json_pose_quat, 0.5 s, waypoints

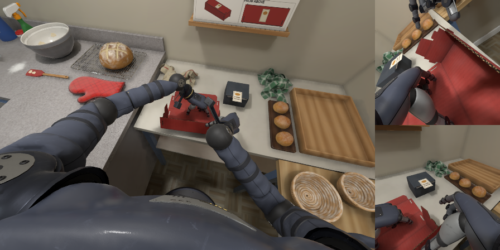R 465 -45 122, 44 31 -84, 60 -80 2, 71, tips 16 -12 123, 16 105 124, 6 43 74, -10 40 66, -21 39 60. L 549 57 14, 0 -1 -100, -8 100 -1, 68, tips 17 11 123, 15 -99 125, 6 -44 74, -10 -40 66, -21 -39 59. Base. Camera 115 15 635, 49 12 -86, 23 -97 0
{"right": {"position": [0.465, -0.045, 0.122], "rotation": [0.080, -0.908, -0.308, -0.272], "gripper": 0.071, "thumb": [0.016, -0.012, 0.123], "index": [0.016, 0.105, 0.124], "middle": [0.006, 0.043, 0.074], "ring": [-0.010, 0.040, 0.066], "little": [-0.021, 0.039, 0.060]}, "left": {"position": [0.549, 0.057, 0.014], "rotation": [0.000, -0.039, 0.999, -0.007], "gripper": 0.068, "thumb": [0.017, 0.011, 0.123], "index": [0.015, -0.099, 0.125], "middle": [0.006, -0.044, 0.074], "ring": [-0.010, -0.040, 0.066], "little": [-0.021, -0.039, 0.059]}, "base": [0.000, 0.000, 0.000]}

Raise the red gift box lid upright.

{"right": {"position": [0.465, -0.087, 0.130], "rotation": [0.147, -0.833, -0.469, -0.255], "gripper": 0.072, "thumb": [0.015, -0.012, 0.124], "index": [0.016, 0.106, 0.124], "ring": [-0.010, 0.040, 0.065]}, "left": {"position": [0.527, 0.056, 0.033], "rotation": [-0.001, -0.041, 0.999, -0.008], "gripper": 0.071, "thumb": [0.015, 0.012, 0.123], "index": [0.015, -0.105, 0.125], "middle": [0.006, -0.044, 0.075], "ring": [-0.010, -0.041, 0.066]}}
